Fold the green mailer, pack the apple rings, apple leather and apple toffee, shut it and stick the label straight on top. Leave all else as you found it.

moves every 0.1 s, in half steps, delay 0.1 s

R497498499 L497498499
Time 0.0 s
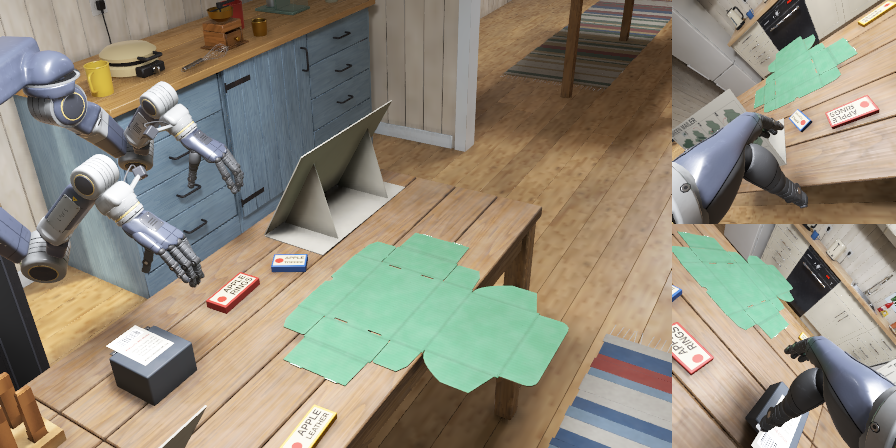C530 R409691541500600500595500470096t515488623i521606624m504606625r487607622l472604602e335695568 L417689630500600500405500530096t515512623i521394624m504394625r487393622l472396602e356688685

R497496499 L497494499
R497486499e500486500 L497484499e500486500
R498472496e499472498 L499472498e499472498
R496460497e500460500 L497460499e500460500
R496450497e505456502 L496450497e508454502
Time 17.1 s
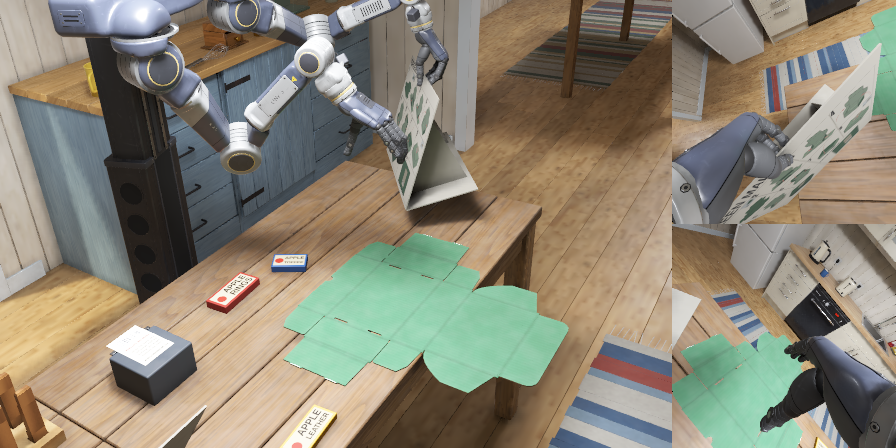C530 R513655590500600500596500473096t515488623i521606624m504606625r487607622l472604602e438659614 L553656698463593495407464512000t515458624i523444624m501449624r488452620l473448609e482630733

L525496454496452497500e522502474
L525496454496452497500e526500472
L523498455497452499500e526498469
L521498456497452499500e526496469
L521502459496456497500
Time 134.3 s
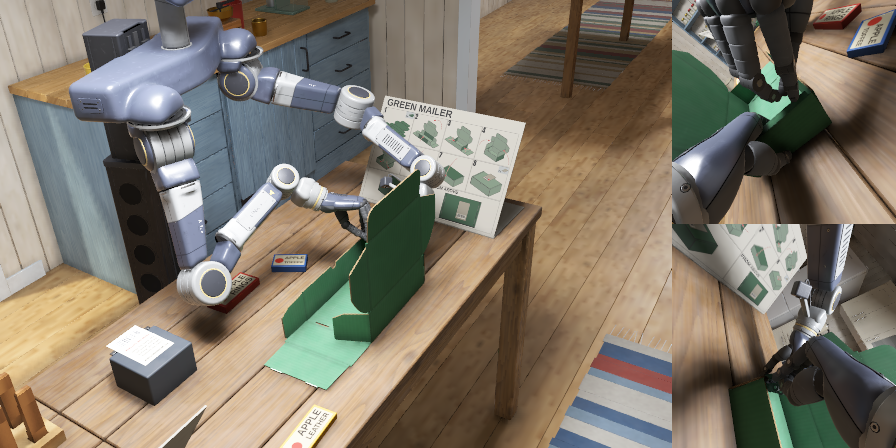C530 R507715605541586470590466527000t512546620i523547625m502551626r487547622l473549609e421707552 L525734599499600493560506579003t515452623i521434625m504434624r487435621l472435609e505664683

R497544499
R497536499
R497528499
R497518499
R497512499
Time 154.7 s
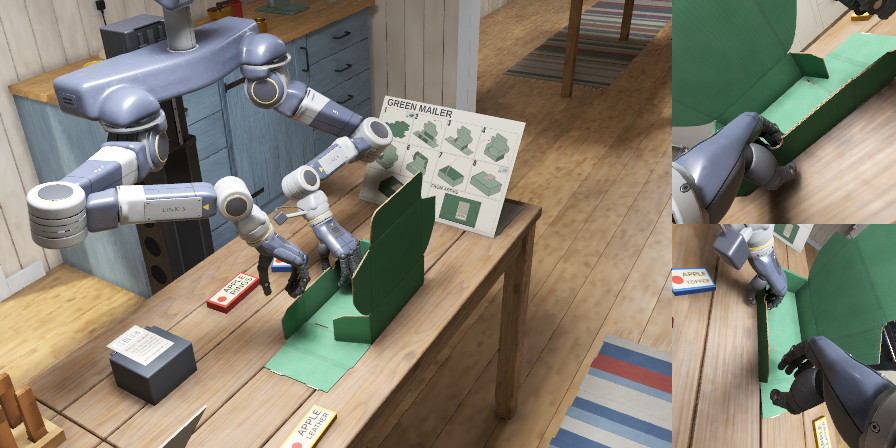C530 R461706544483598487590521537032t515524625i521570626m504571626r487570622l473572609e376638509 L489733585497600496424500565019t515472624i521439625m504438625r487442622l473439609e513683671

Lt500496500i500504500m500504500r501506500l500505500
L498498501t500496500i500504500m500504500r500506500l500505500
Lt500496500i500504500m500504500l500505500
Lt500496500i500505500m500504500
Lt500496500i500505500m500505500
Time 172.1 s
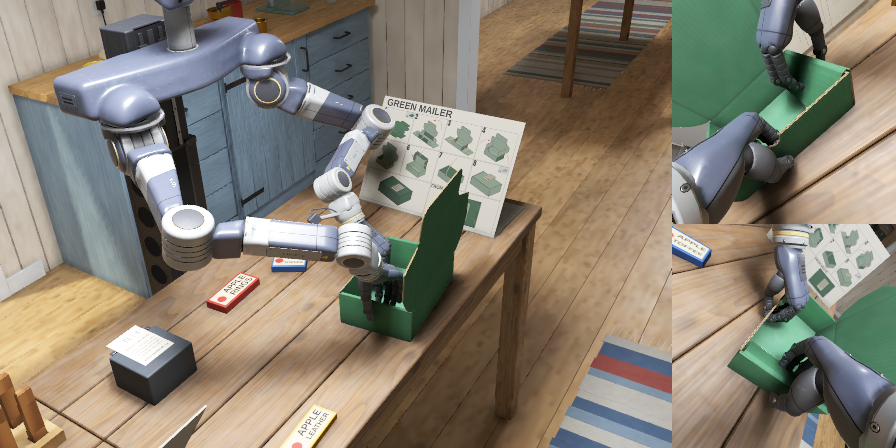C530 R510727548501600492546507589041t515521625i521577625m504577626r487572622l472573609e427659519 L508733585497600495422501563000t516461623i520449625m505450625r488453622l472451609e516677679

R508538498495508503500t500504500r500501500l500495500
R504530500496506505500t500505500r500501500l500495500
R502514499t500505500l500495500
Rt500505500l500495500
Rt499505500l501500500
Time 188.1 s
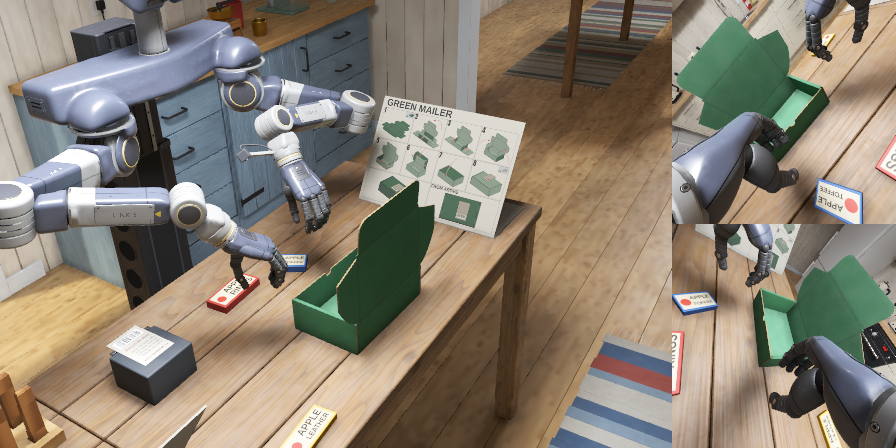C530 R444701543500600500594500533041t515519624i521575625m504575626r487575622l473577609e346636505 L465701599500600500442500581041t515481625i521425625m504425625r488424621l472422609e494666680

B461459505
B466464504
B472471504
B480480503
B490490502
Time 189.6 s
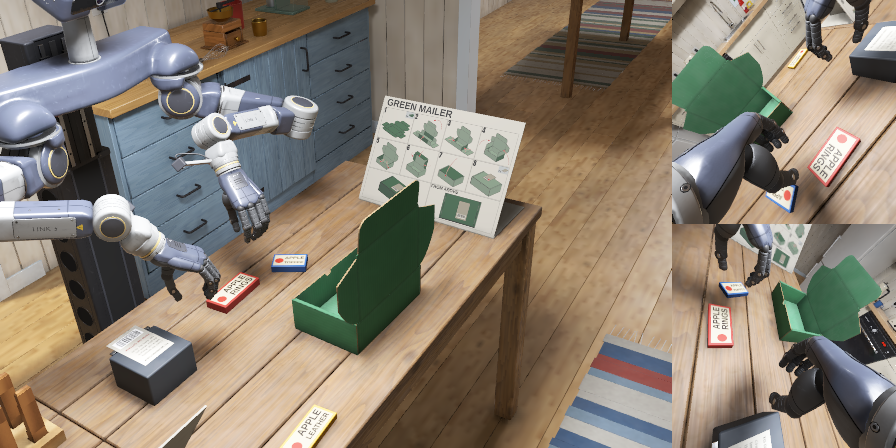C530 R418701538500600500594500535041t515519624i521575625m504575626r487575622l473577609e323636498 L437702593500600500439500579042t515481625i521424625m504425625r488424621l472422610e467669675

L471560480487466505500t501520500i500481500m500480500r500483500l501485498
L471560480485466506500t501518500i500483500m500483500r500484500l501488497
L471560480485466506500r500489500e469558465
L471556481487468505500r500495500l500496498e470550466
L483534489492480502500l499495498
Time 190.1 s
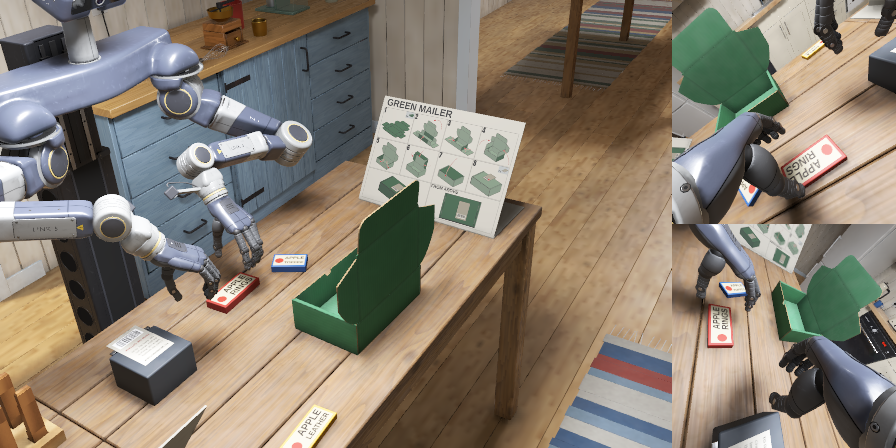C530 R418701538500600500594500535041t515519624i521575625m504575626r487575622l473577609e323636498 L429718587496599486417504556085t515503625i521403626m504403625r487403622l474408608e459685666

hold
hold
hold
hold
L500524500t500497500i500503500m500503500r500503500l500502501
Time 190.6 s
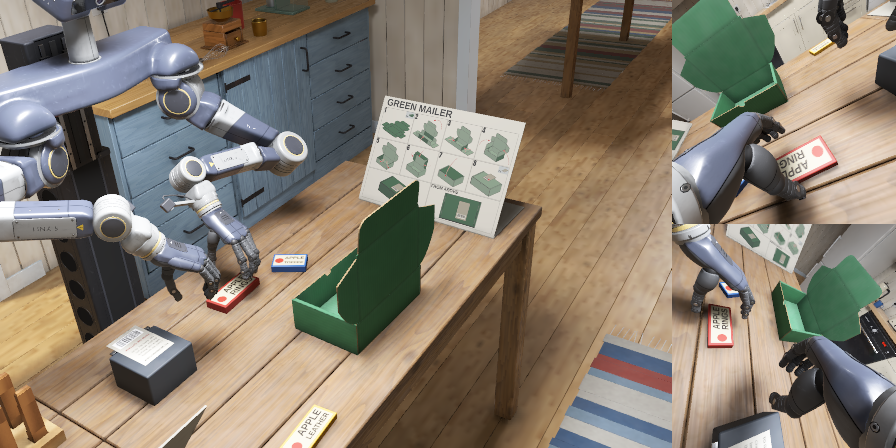C530 R418701538500600500594500535041t515519624i521575625m504575626r487575622l473577609e323636498 L428721586496599484414505551086t515504625i521403626m504403625r487403622l473403606e458686665

L501550497t500496500i500504500
L501554497r500503500
L500544500t500492501i500504501m500503500
L499534503t499500500i501500500m500501500
L499526503t500492500i500504500m500502500
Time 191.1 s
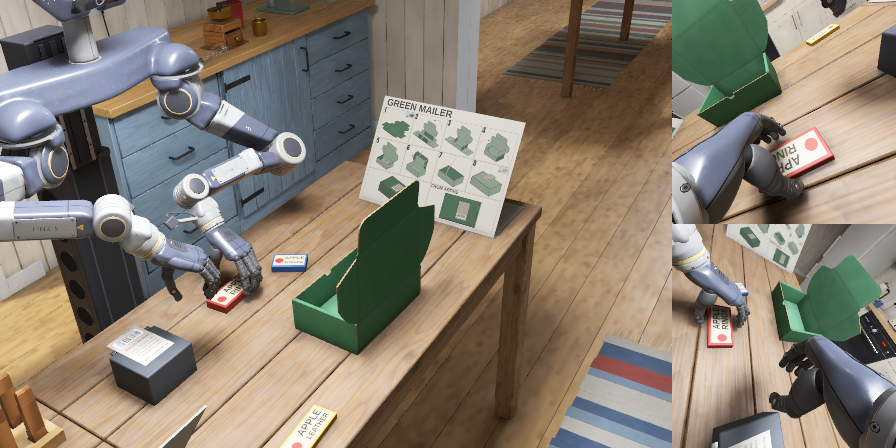C530 R418701538500600500594500535041t515519624i521575625m504575626r487575622l473577609e323636498 L428733585497599484414505551074t515497625i521408626m504407625r488406622l473405607e457688668

Lt500483500i500509500m500504500
Lt500503499i500498499m500499500
L501500502t500510499
hold
Lt500498500i500505500m500505500r500504500l500504501
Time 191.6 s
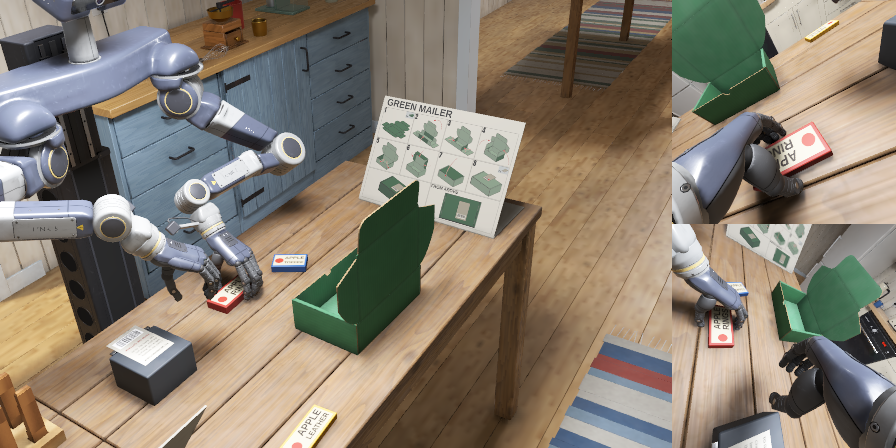C530 R418701538500600500594500535041t515519624i521575625m504575626r487575622l473577609e323636498 L428735585496599484414505551077t515499625i521407625m504407625r488406622l473405607e457688668

Lt500496500m500505500r500505500l500504502
Lt500496500i500506500m500505500r500505500l500503501
Lt500497500i500506500m500505500r500505500l500508501
Lt500496500i500505500m500505500r500505500
Li500506500m500505500r500505500l500506500
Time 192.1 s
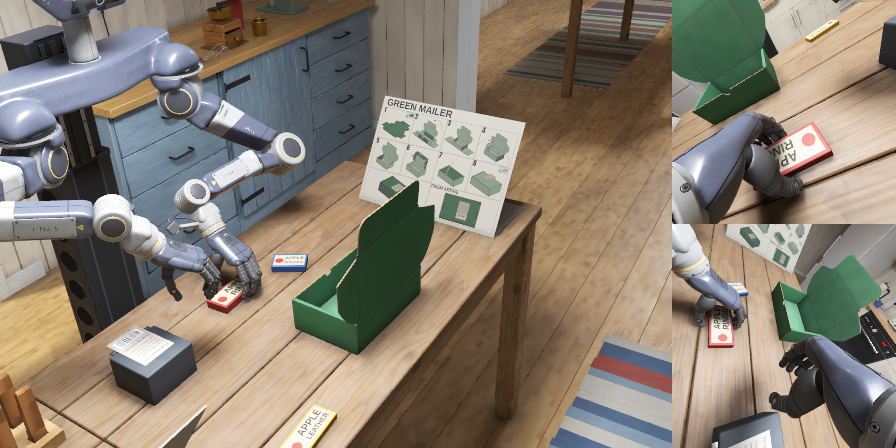C530 R418701538500600500594500535041t515519624i521575625m504575626r487575622l473577609e323636498 L428735585496599484414505551063t515494625i521417625m504415626r488414622l473415609e457688668

Lt500497500i500505500m500505500r500505500l500505500
Lt500496500i500505500m500505500r500505500l500505500
Li500500501m500505500r500505500l500506500
Lt500501500i500499500m500505500r500505500l500505500
Lt499499500i500501500m500501500r500506500l500501500
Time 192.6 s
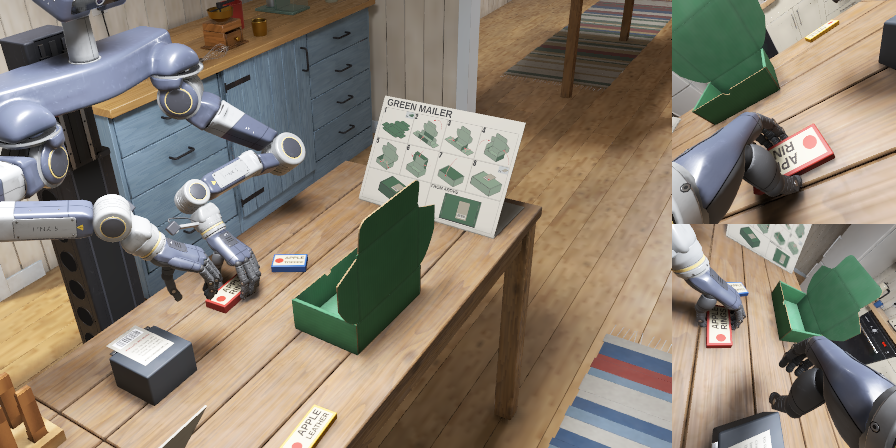C530 R418701538500600500594500535041t515519624i521575625m504575626r487575622l473577609e323636498 L428735585496599484414505551056t516492625i521420626m504422626r488422622l473423609e457688668

Lt499493499i500504499
Lt499487499i500506499m500500499r500501500l500501500
Lt500487499i500506499m500502499r500502499l500501500
Lt500487499i500507499m500505499r500503499
Ll500501500
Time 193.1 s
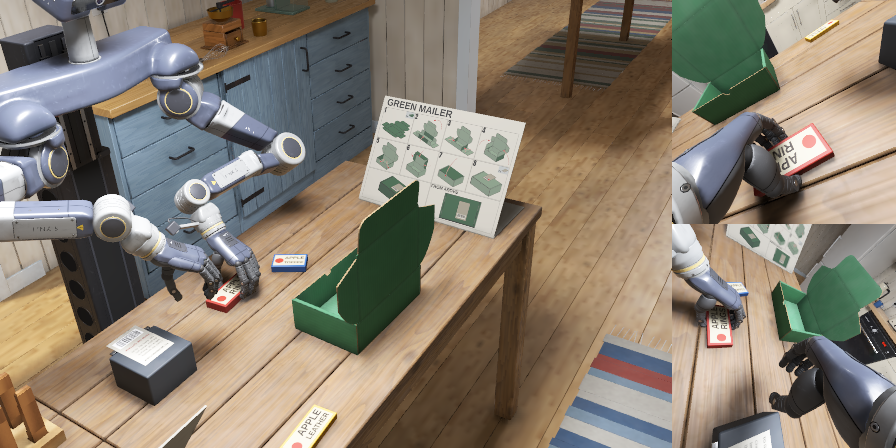C530 R418701538500600500594500535041t515519624i521575625m504575626r487575622l473577609e323636498 L428735585496599484414505551053t516491624i521422625m504423625r487423621l472423609e457688668

Lr500502500
Lm500503500
Ll500501500
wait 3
L498492501e506494494
L500462500
L506430499
L525420495500502500500
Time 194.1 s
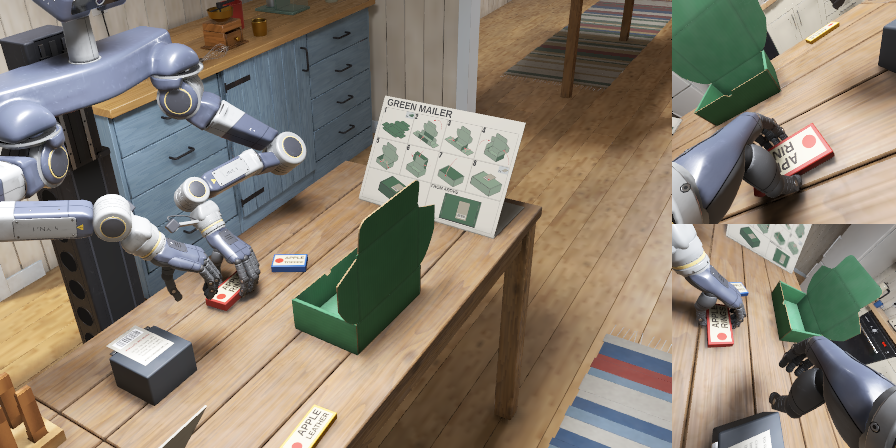C530 R418701538500600500594500535041t515519624i521575625m504575626r487575622l473577609e323636498 L429730585496599484414505551053t516491624i521422625m504423626r487423622l472424609e458687667

L547424490e523470504
L568432483500502500500e527460512
L584440479500504500500e525458520
L596452475500504500500e522460524
L600464474500504500500e518464524
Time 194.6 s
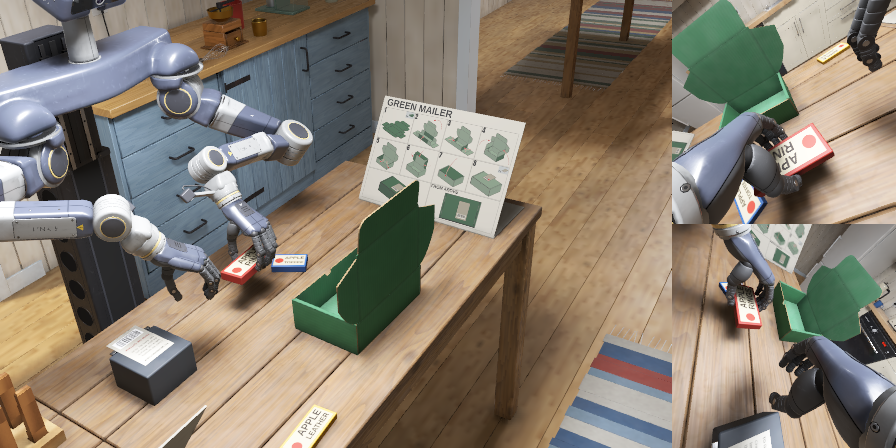C530 R418701538500600500594500535041t515519624i521575625m504575626r487575622l473577609e323636498 L446711580496599484415505553053t516491624i521422625m504423626r487423622l472424609e464677670

L603474475499504498500e513466520
L606480473497504499500e512468514
L606482473498504501500e514470504
L606484473500504500500e513474495
L604494472499504498500t499487499r501503500e511480487
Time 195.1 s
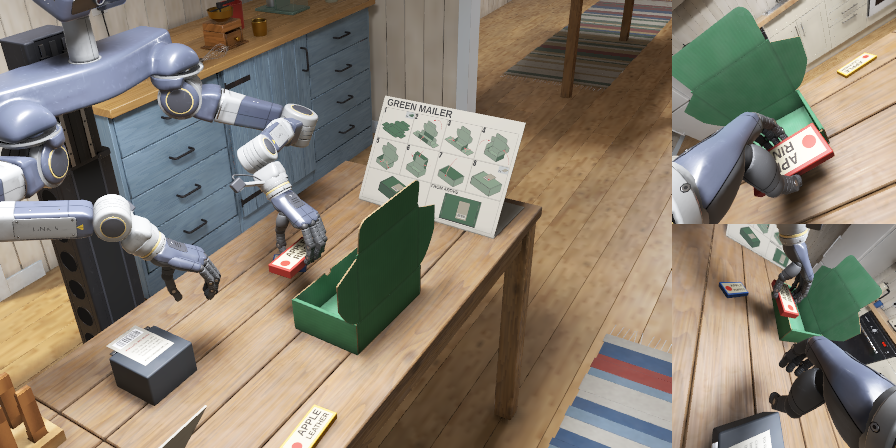C530 R418701538500600500594500535041t515519624i521575625m504575626r487575622l473577609e323636498 L472705573495599485417504556053t516491624i521422625m504423626r487423622l472424609e467670673

L602508473499504498500e508486482
L600526474499504498500e507494476
L592534476e504500470
L557526487499502498500
hold
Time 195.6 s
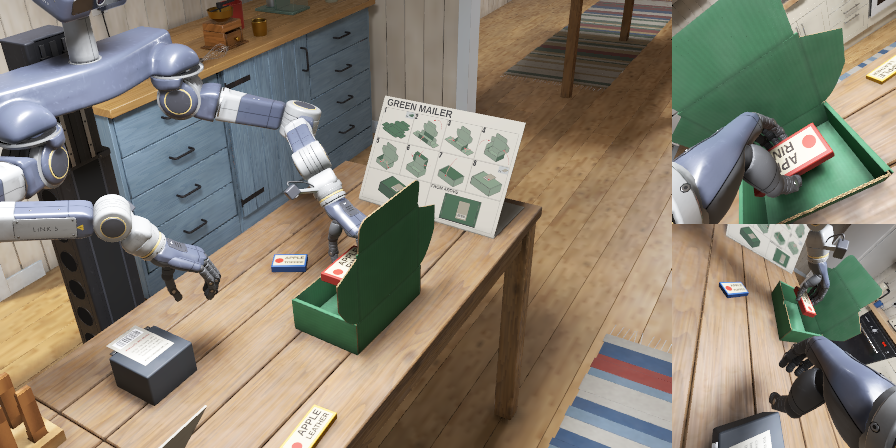C530 R418701538500600500594500535041t515519624i521575625m504575626r487575622l473577609e323636498 L502709565494599485420505559053t516491624i521422625m504423626r488423622l472424609e470666666

hold
hold
hold
hold
L497500499
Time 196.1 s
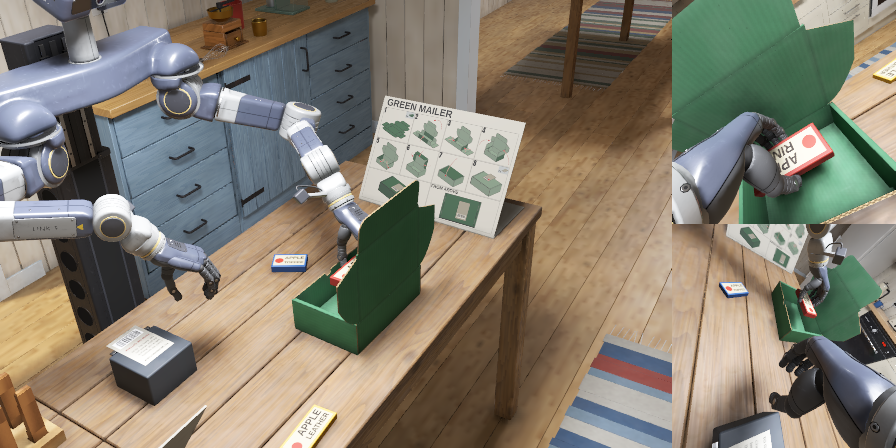C530 R418701538500600500594500535041t515519624i521575625m504575626r487575622l473577609e323636498 L502710564495599484420505560053t516491624i521422625m504423626r488423622l472424609e469666666

hold
hold
hold
L496530502
L498560501
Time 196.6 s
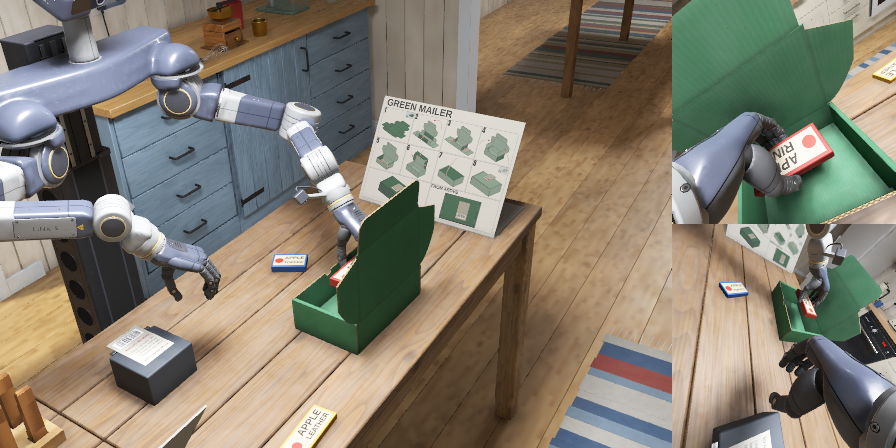C530 R418701538500600500594500535041t515519624i521575625m504575626r487575622l473577609e323636498 L502713564495599485420505560053t516491624i521422625m504423626r488423622l472424609e469668666

L498572501e488530495
L498568501
L498558501
L498548501
L499538503
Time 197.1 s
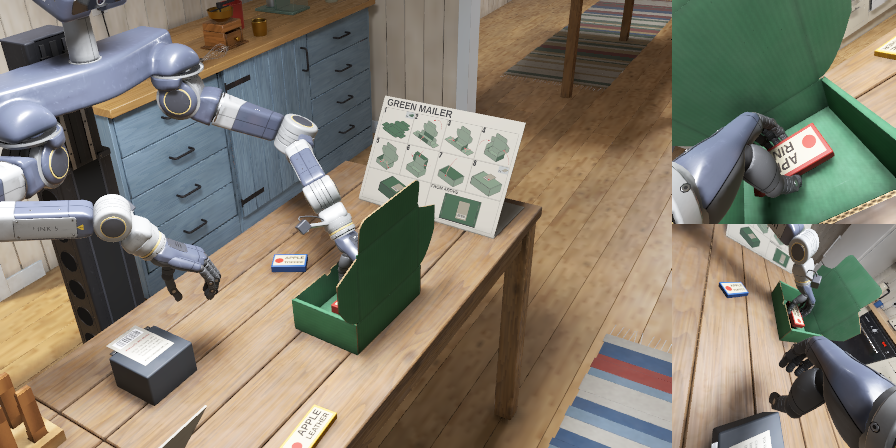C530 R418701538500600500594500535041t515519624i521575625m504575626r487575622l473577609e323636498 L502729564495599485420505560053t516491624i521422625m504423626r488423622l472424609e466675665

L499528503
L498514501
L498504501
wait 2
Lt499494500i500503500m500502500r500502500
Lt500501500i500501500m500501500r500501500l500501500
Lt500502500i500499500m500498500r500498500l500498500
Lt500502500i500497500m500497500r500497500l500497500
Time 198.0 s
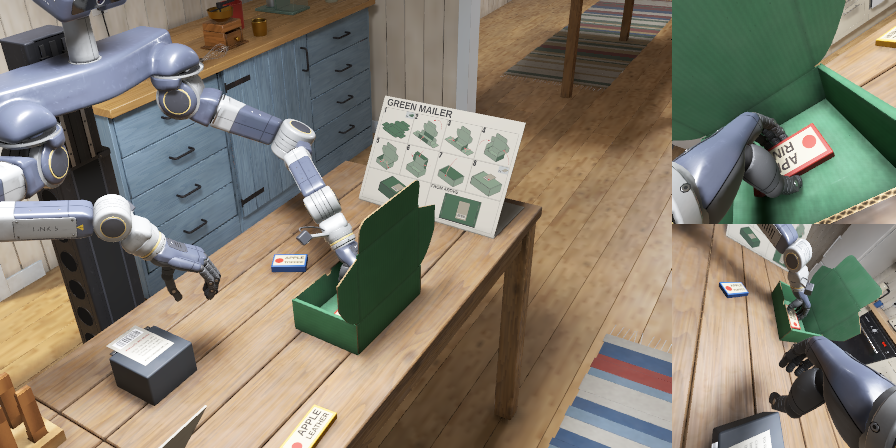C530 R418701538500600500594500535041t515519624i521575625m504575626r487575622l473577609e323636498 L502735564495599485420505560056t516493624i521422625m504422626r488423622l472424609e464678665

Lt500503500i500496500m500496500r500496500l500495500
Lt500507500i500491500m500490500r500488500l500489500
Lt499512500i500488501m500487500r500486500l500487499
Lt499512499i500491500
Lt499509499
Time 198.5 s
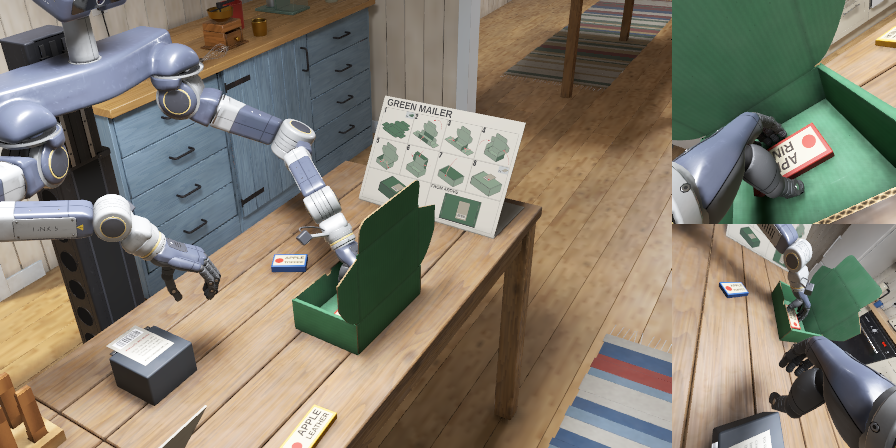C530 R418701538500600500594500535041t515519624i521575625m504575626r487575622l473577609e323636498 L502735564495599485420505560080t515503624i521408626m503408626r488408622l472408608e464678665

Ll500497499
Li500499500
Lt500497500
L499478503t500495501
L499442503e515472503
L501416502t500496501e521458505
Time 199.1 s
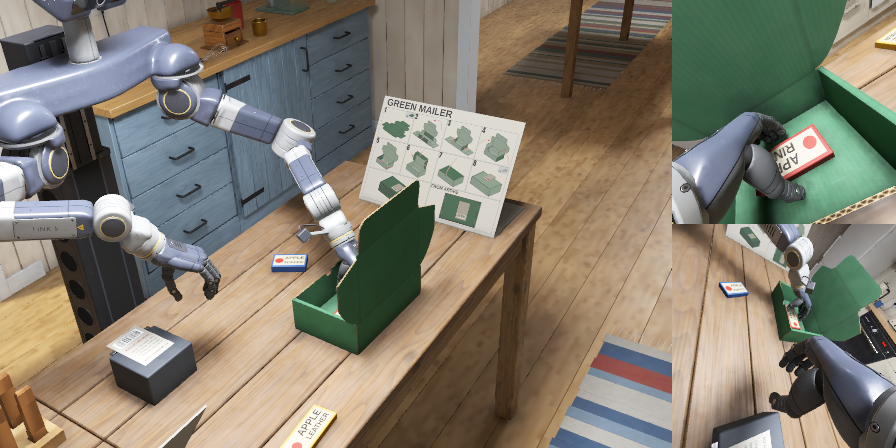C530 R418701538500600500594500535041t515519624i521575625m504575626r487575622l473577609e323636498 L502729564495599485420505560081t515503624i521407625m503407626r488407622l472405607e466675665

L499410503t500497500e520458503
L492414511e516462512
L488420527e510468526
L479426548e504474544
L472432568e495478562
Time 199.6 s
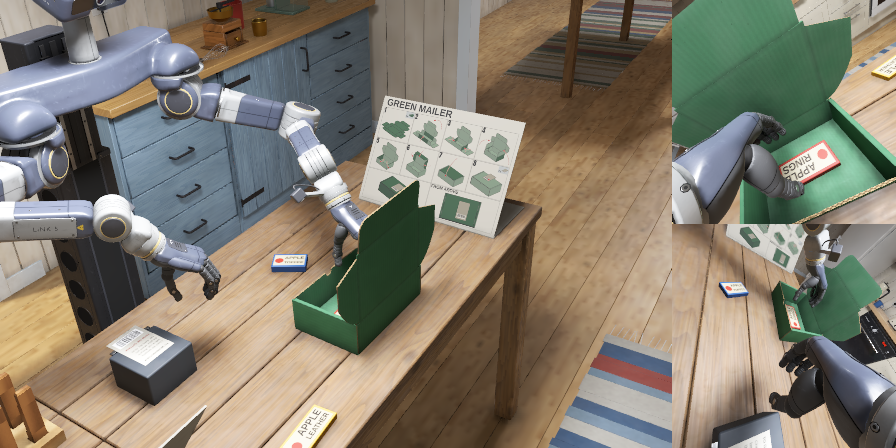C530 R418701538500600500594500535041t515519624i521575625m504575626r487575622l473577609e323636498 L499707570495599484420506560078t515500624i521407625m503407626r488407622l472405607e469666672

L474452560e492484552
L485478531
hold
hold
hold
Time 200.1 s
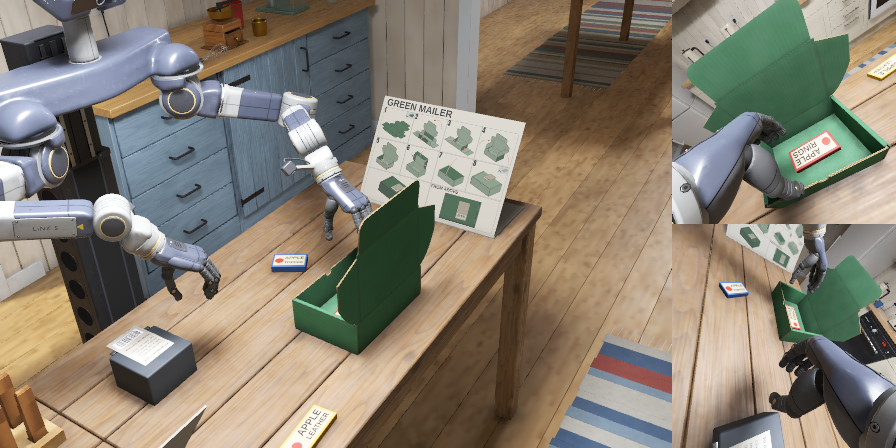C530 R418701538500600500594500535041t515519624i521575625m504575626r487575622l473577609e323636498 L496700578495599484420505560078t515500624i521407625m503407626r488407622l472405607e468664679

hold
L499498503
L499496503
hold
hold
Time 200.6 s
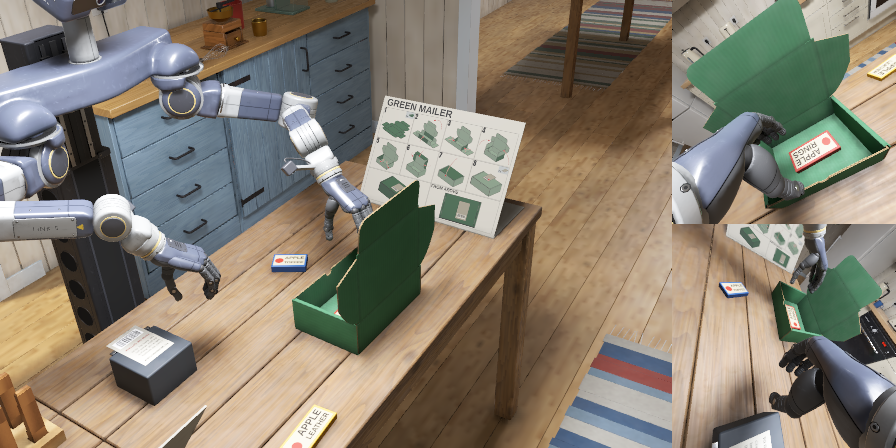C530 R418701538500600500594500535041t515519624i521575625m504575626r487575622l473577609e323636498 L496700578495599484420505560078t515500624i521407625m503407626r488407622l472405607e468664679

hold
B503501504
B513503517
B527506534
B538509548
B543511555
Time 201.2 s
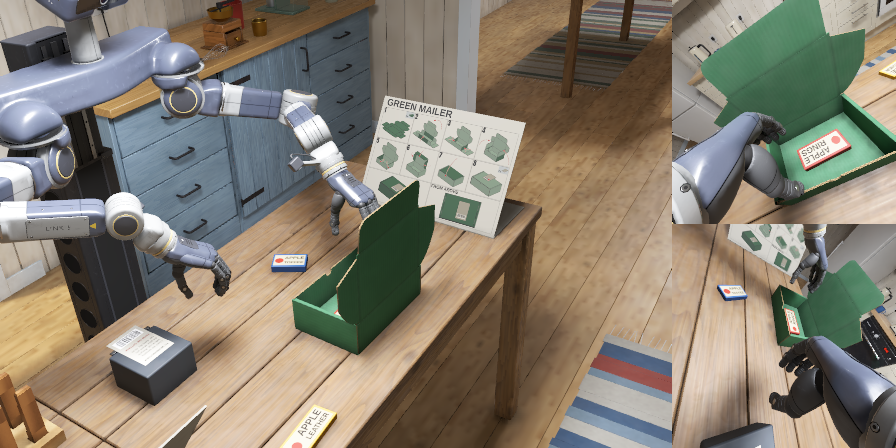C530 R430701540501600500591499542041t515519624i521575625m504575626r487575622l473577609e345636493 L505699585497599484416506554078t515500624i521407625m503407626r488407622l472405607e472664686

B544511556
B539510550
B529508538
B515504521
hold
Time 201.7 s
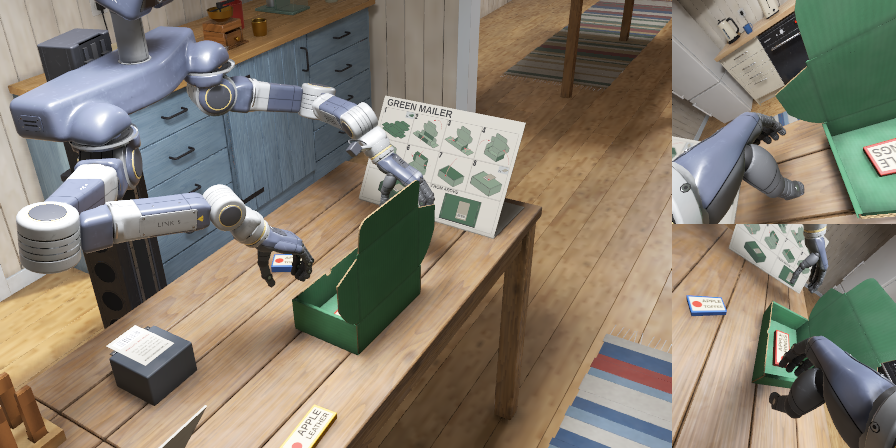C530 R467701549499600500582500557041t515519624i521575625m504575626r487575622l473577609e384636488 L532701608498599484408505538078t515500624i521407625m503407626r488407622l472405607e479664700

hold
hold
hold
hold
hold
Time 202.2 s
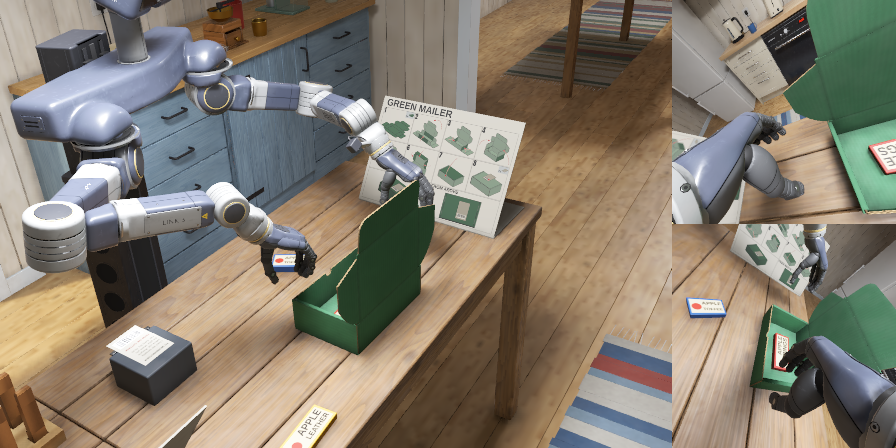C530 R465701549500600500582500557041t515519624i521575625m504575626r487575622l473577609e384636488 L531700608499599484408505538078t515500624i521407625m503407626r488407622l472405607e479664699

hold
hold
hold
hold
R506510460502518499500t500491501i500508500m500509500r500509500l500509500
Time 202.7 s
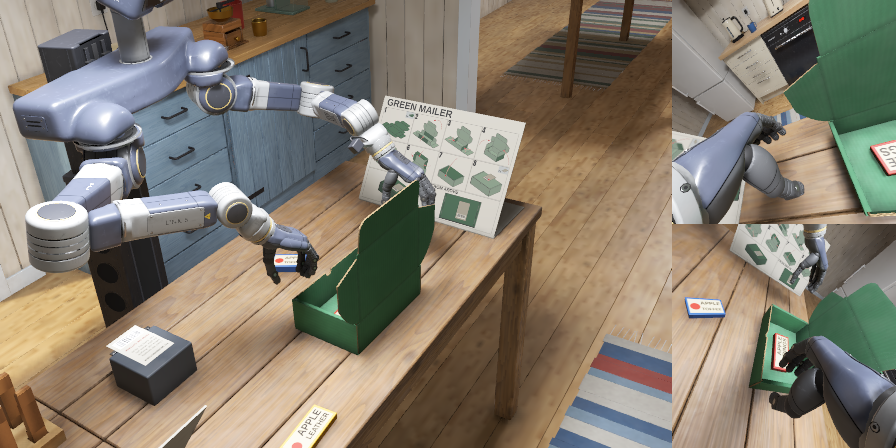C530 R466701549500600500582500557041t515519624i521575625m504575626r487575622l473577609e384636488 L531700608499599484408505538078t515500624i521407625m503407626r488407622l472405607e479664699

R510522419506536499500t500483501i500516500m500517500r500516500l500516499
R509526401508542498500t500485500r500514500e445516503
R508524402505542497500i500508500r500508500
R509524404505544497500
R511526405506544499500
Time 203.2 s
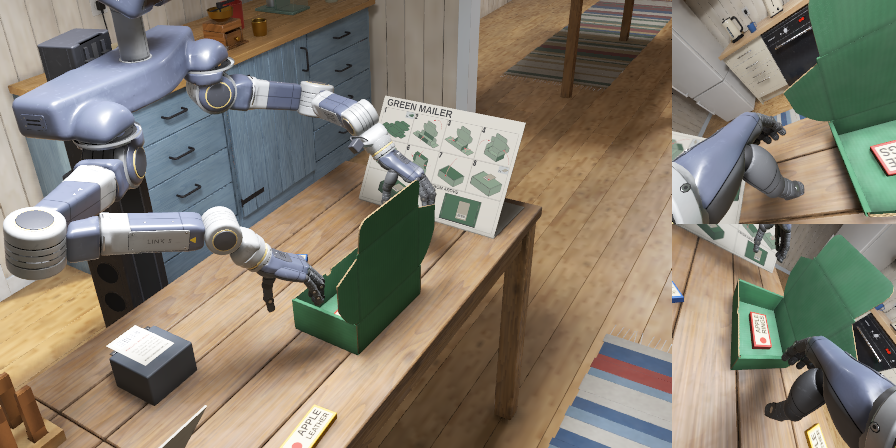C530 R468707527502600505596496527074t515502624i521591626m504591626r487591622l473593608e370641489 L531700608499599484408505538078t515500624i521407625m503407626r488407622l472405607e479663699

R511526405506542499500e481512503
R511524405505542497500
R511522405504542498500
R509524406504542498500
R509524406505542497500e503520501
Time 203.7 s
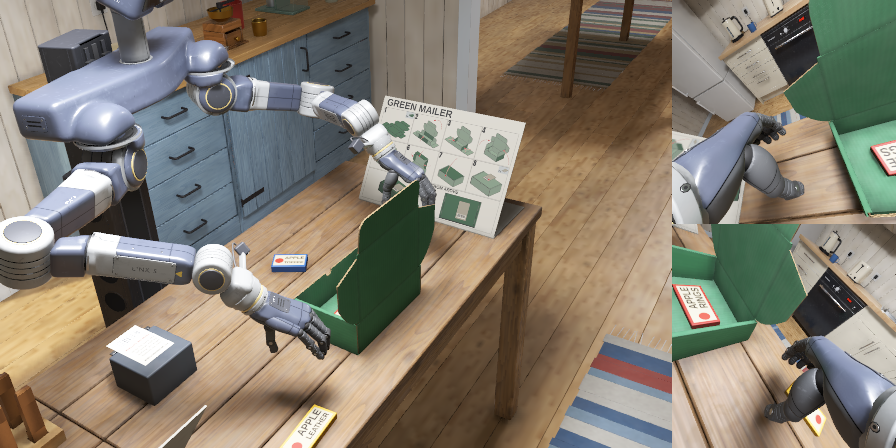C530 R472714501507599509599495487075t515502624i521591626m504592626r487592622l473593608e367646490 L531700608499599484408505538078t515500624i521407625m503407626r488407622l472405607e479664699

R509524406506542499500e509520500
R510524407506542499500e515520498
R512522414504540498500e520520498
R505514447502524499500e515512498
R500502484
